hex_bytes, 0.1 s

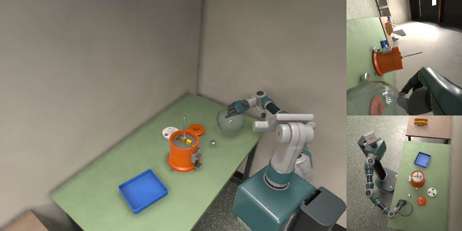R 314 908 1158, -73 66 16, -54 -43 -72, 0, tips 16 39 124, 17 51 124, 6 45 63, -10 43 56, -22 42 51. Base. Camera 1910, -1 61 79, 100 1 0

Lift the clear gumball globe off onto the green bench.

8447DD82A7EB7CF7F4FFF800800800800800800800800800800800800800800800800800800
